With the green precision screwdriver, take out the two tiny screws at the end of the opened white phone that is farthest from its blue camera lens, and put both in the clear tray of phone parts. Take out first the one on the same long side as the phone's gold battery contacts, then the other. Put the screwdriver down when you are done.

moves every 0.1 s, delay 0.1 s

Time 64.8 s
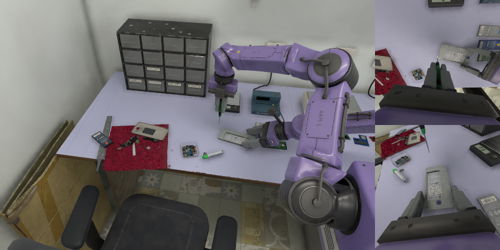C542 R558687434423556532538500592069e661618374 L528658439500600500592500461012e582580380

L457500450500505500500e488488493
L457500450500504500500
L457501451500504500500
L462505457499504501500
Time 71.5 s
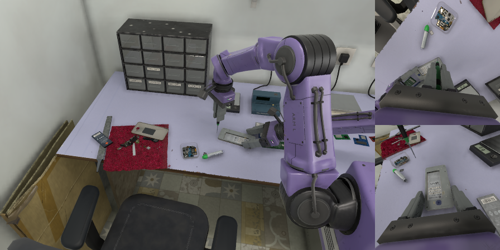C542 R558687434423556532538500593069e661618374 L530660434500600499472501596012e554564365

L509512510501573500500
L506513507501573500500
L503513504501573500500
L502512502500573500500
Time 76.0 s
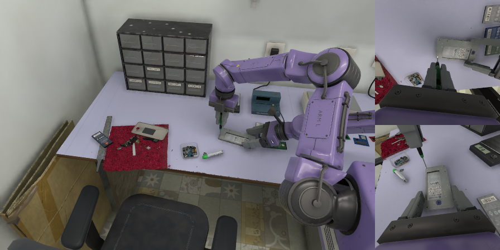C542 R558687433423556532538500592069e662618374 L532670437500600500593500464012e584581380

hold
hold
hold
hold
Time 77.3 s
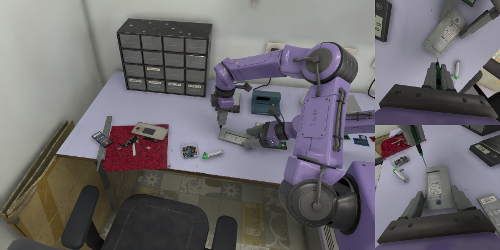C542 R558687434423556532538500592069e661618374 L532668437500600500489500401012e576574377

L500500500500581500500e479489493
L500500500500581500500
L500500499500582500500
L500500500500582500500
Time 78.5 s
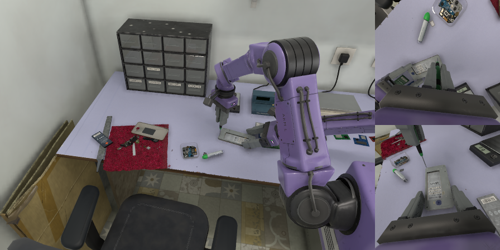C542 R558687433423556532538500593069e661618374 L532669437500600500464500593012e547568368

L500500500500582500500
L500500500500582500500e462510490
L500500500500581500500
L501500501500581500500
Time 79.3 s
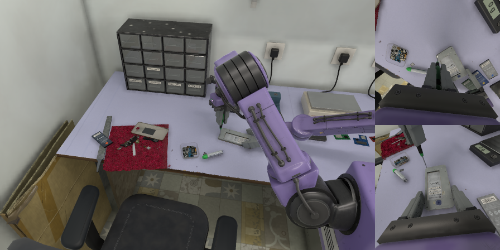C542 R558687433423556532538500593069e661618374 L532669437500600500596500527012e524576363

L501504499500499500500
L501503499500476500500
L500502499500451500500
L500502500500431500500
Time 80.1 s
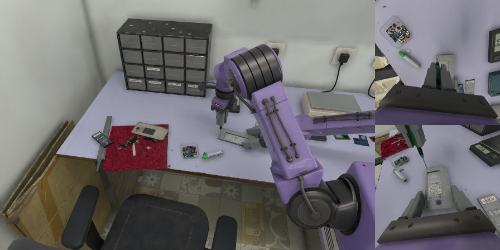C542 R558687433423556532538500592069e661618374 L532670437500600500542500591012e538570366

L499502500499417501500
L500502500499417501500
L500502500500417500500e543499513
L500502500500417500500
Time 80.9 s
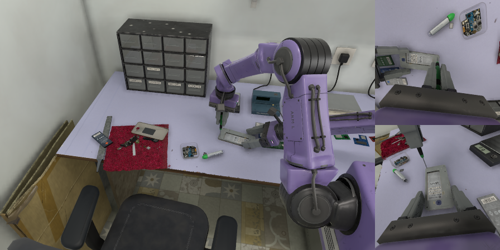C542 R558687433423556532538500592069e661618374 L532670437500600500402500522012e562569373

L500502500500417501500e533511511
L500502500500417501500
L500502500500417501500
L500502500500417500500
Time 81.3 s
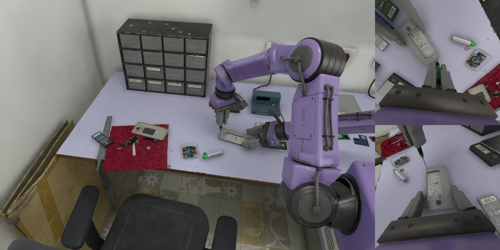C542 R558687433423556532538500592069e661618374 L532670437500600500421500438012e571572376

L500502500500417500500e524514509
L500502500500417500500
L500502500499418500500
L500502500500418500500e519514508
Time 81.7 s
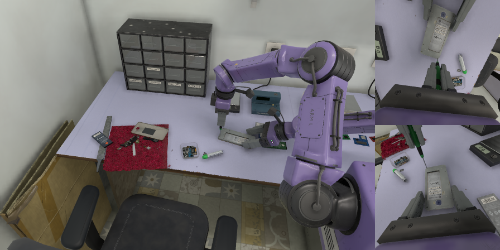C542 R558687433423556532538500592069e661618374 L532670437500600500488500401012e576575377

L500502500500418500500
L500502500500417501500
L500501500499421501500
L500498501499442500500e510509503
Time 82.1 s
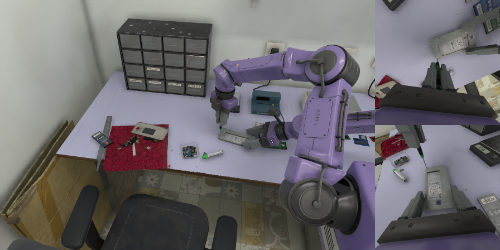C542 R558687433423556532538500592069e661618374 L532670437500600500576500436012e582579379

L500495500500466500500
L500494500
hold
hold
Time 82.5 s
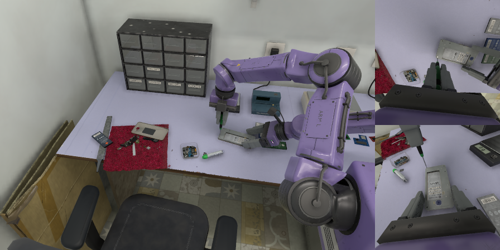C542 R558687434423556532538500593069e661618374 L532669437500600500596500471012e584580380

hold
hold
L500499500500525500500
L500499500500549500500
L500499500500571500500e489491496
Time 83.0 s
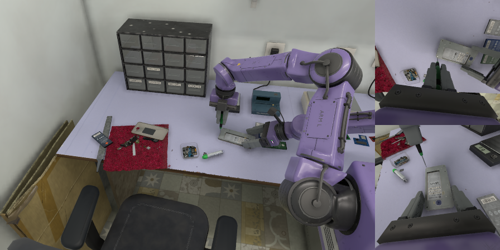C542 R558687434423556532538500592069e661618374 L532668437500600500592500461012e583579379

L500500500500579500500
L501500500500581500500
L501500500500582500500e485489495
L500500500500582500500
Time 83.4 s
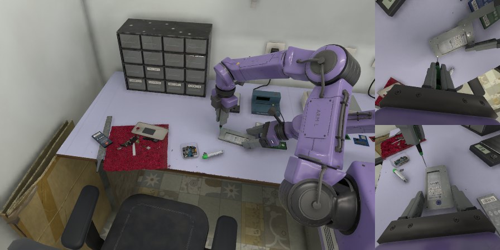C542 R558687434423556532538500593069e661618374 L532668437500600500533500406012e579576377

L500500500500582500500
L500500500500582500500
L500500500500581500500e478489493
L500500500500582500500
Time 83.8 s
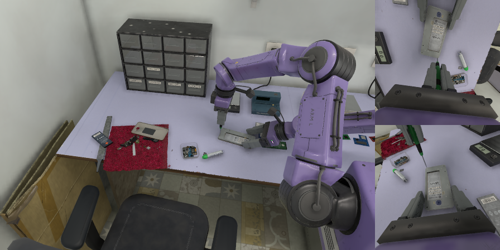C542 R558687434423556532538500593069e661618374 L532668437500600500447500415012e572572375

L500500500499582500500
L500500500500582500500
L500500500500581500500e472492491
L500500499500581500500
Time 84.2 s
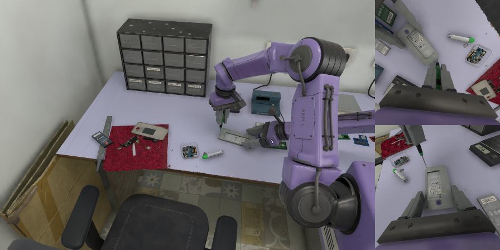C542 R558687433423556532538500593069e661618374 L532668437500600500401500487012e564569373

L500500500500582500500
L500500500500582500500
L500500500500582500500
L500500500500581500500
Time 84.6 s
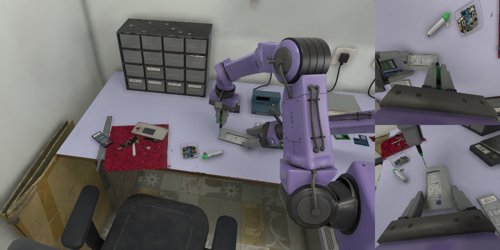C542 R558687433423556532538500593069e661618374 L532669437500600500420500561012e556568371

L500500500500581500500e464502489
L500499500500581500500
L500500500500582500500
L500500500500582500500
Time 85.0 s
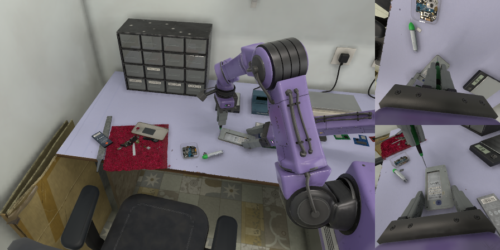C542 R558687433423556532538500592069e661618374 L532669437500600499497501600012e544568367

L500500500500582500500
L500500501500581499500
L500500500500577499500
L500501500500557500500
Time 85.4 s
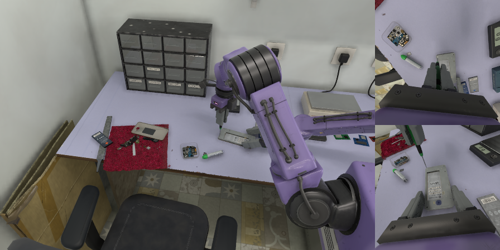C542 R558687433423556532538500593069e661618374 L532669437500600499582500557012e528574364

L500502500
L501503500
L501504500500499500500
L501503500500476500500
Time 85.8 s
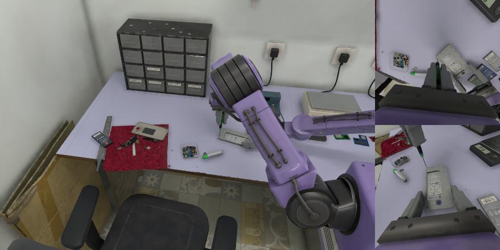C542 R558687433423556532538500592069e661618374 L532669437499600500598501521012e524576363

L500502500500451500500
L500501500500431500500
L500501500500422500500e541482511
L500501500500419500500
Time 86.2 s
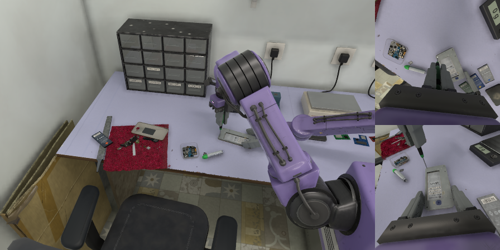C542 R558687433423556532538500592069e661618374 L532670437500600500576500565012e532572365

L500501500500418501500
L500501500500418501500
L500501500500418501500
L499501500500418500500
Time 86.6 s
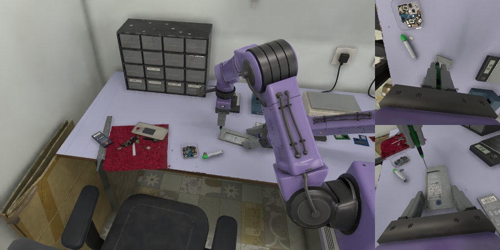C542 R558687433423556532538500592069e661618374 L532670437500600500498500600012e545568368

L499501500500418500500
L500501500500418500500
L500502500500418500500e540505512
L500502500500418500500
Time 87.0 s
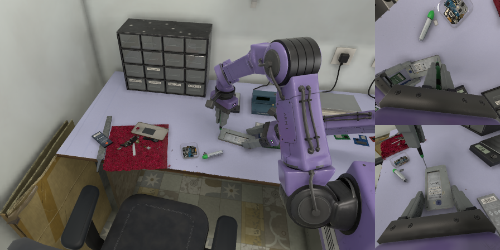C542 R558687433423556532538500592069e661618374 L532670437500600500421500562012e557568371

L500502500499418500500
L500502500499418500500
L500502500499418500500
L500502500499418501500
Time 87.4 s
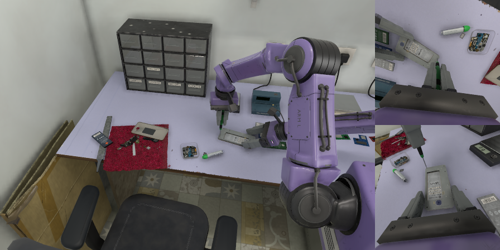C542 R558687433423556532538500592069e661618374 L532670437500600500401500488012e565570374

L500502500500418501500e528513510
L500502500500418501500
L500502500500418500500
L500502500500419500500e521514508
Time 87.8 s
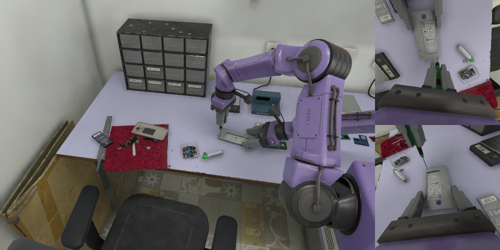C542 R558687433423556532538500592069e661618374 L532670437500600500456500410012e575574377

L500502500500419500500
L500502500500419500500
L500502500500418500500
L500502500500418500500e515512506
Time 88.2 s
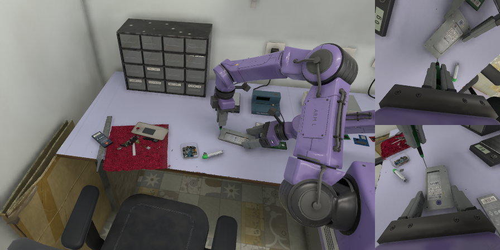C542 R558687433423556532538500592069e661618374 L532670437500600500542500409012e580578379

L500501500500422500500
L500498500500443501500
L500494500500467501500
hold
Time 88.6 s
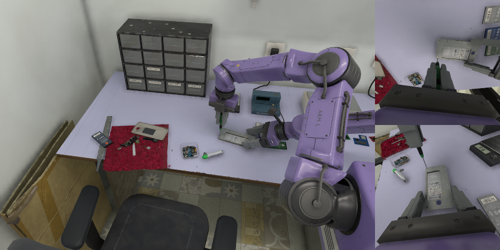C542 R558687433423556532538500592069e661618374 L532670437500600500594500465012e584580380

L500495500500496500500
hold
hold
hold
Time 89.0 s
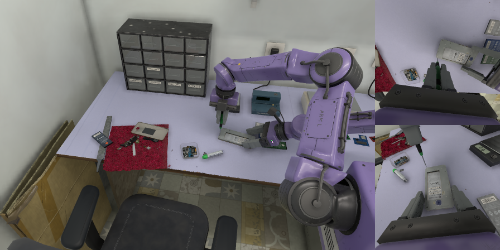C542 R558687434423556532538500593069e661618374 L532668437500600500596500471012e584580379

L500499500500525500500e489491496
L500499500500550500500
L500499500500571500500
L501500500499579500500
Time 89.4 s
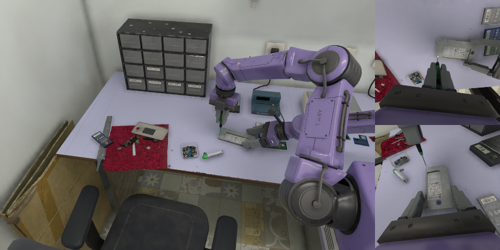C542 R558687434423556532538500593069e661618374 L532668437500600500577501436012e580577378

L501500500499581500500e482488494
L501500500499582500500
L501500500500582499500
L500500499500581499500e478489492
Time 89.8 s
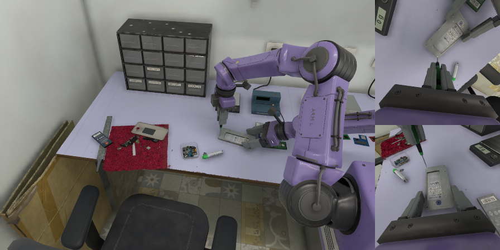C542 R558687434423556532538500593069e661618374 L532668437500600500500500400012e574573376

L500500499500581499500
L500500499500582500500
L501500500500582500500e478492493
L500500500500582500500
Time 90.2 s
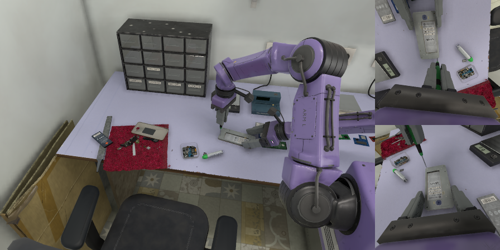C542 R558687433423556532538500593069e661618374 L532668437500600500422500437012e566570373

L500500500500582500500
L500500500500582500500
L500500500500582500500
L500500500500581500500
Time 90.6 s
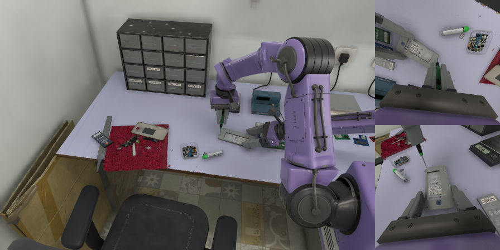C542 R558687433423556532538500593069e661618374 L532668437500600500402500521012e557568371

L500500500500581500500
L500500500500581500500e465501490
L500500500500582500500
L500500500500582500500
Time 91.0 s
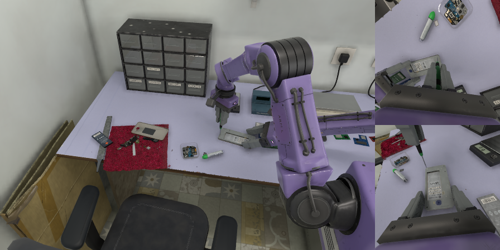C542 R558687433423556532538500593069e661618374 L532668437500600499454500589012e546568368

L500500500500582500500
L500500500500581500500
L500500500500581500500
L500500501500581499500
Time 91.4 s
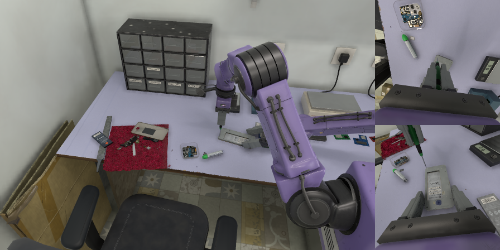C542 R558687433423556532538500593069e661618374 L532669437500600499540501592012e533571365

L500500501500582499500
L500500501500578499500
L500501500501557500500
L500502500
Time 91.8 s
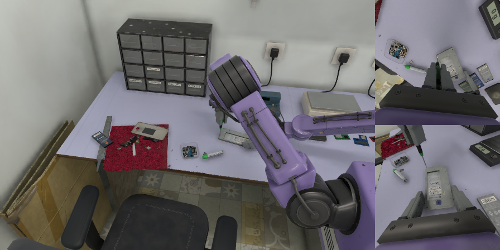C542 R558687434423556532538500593069e661618374 L532669437500600500595500531012e521578362

L501503500500512500500
L501504500500499500500
L500503500500476500500
L500502499500451500500
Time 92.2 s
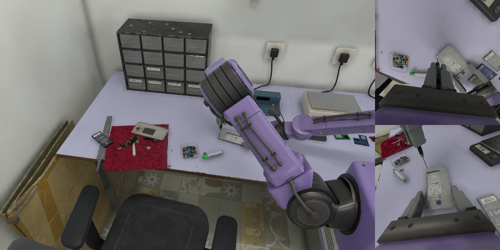C542 R558687433423556532538500592069e661618374 L532670437500600500597500526012e520579362

L500501499500431500500
L500501499500422500500
L500501500500419500500
L500501500500418500500
